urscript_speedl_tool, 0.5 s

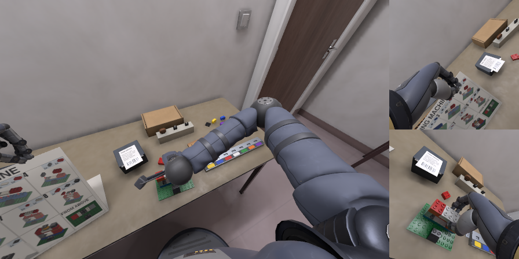R -98 509 255, -1 100 2, -39 -3 92, 25, tips 15 25 124, 23 65 125, 5 65 124, -10 43 56, -22 41 51. L -430 279 176, 0 100 0, 23 0 -97, 0, tips 15 -41 124, 23 -50 125, 6 -49 125, -10 -41 60, -22 -40 55. Base. Head -13 46. Camera 601, 0 72 70, 100 0 0

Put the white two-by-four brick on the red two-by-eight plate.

speedl(in_tool([0.001, 0.000, 0.007, 0.00, 0.00, 0.00]), a=5) # right
rq_move(229) # right
set_thumb([0.000, 0.000, 0.000]) # right
set_index([0.000, 0.000, 0.000]) # right
set_middle([0.000, 0.000, 0.000]) # right
set_ring([0.000, 0.000, 0.000]) # right
set_little([0.000, 0.000, 0.000]) # right
speedl(in_tool([0.000, 0.000, 0.000, 0.00, 0.00, 0.00]), a=5) # left
rq_move(255) # left
set_thumb([0.000, 0.000, 0.000]) # left
set_index([0.000, 0.000, 0.000]) # left
set_middle([0.000, 0.000, 0.000]) # left
set_ring([0.000, 0.000, 0.000]) # left
set_little([0.000, 0.000, 0.000]) # left
set_base([0.000, 0.000, 0.000])
set_head([0.00, 0.00])
